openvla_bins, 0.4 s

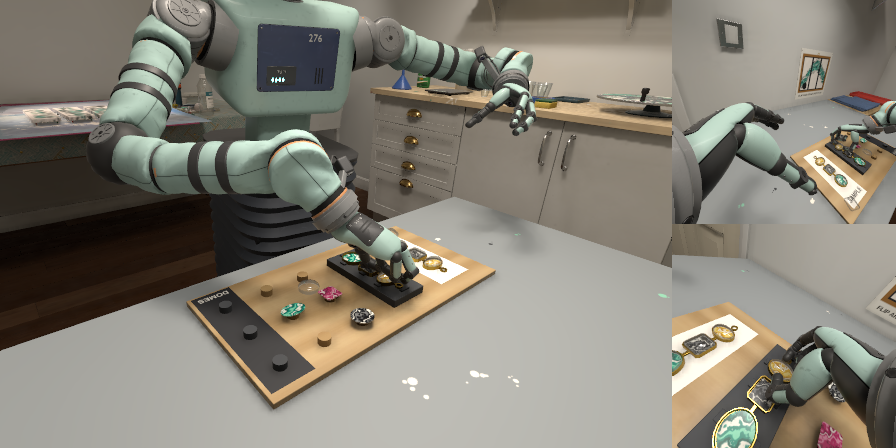R 75 75 559, 23 72 66, 76 29 -58, 13, tips 14 21 90, 15 55 92, 5 37 53. L 274 -174 694, -69 71 -16, -46 -26 85, 81, tips 13 10 103, 18 -89 104, 3 -89 105. Camera 316, 4 -91 -40

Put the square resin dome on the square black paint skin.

128 128 128 128 128 128 51 128 127 128 128 130 128 128 128 132 128 128 128 128 128 128 255 128 128 128 128 128 128 128 128 128
